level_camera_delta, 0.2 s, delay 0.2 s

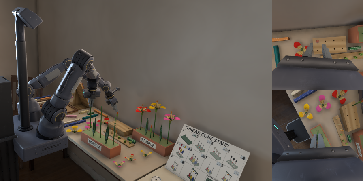R -265 655 1651, -9 98 20, 92 0 40, 4. L -103 767 1878, 35 91 23, 55 0 -83, 32. Base. Camera 925, 2 30 95, 100 -8 0

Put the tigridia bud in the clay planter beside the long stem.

R492515497500500500496 L511536509 B500500500
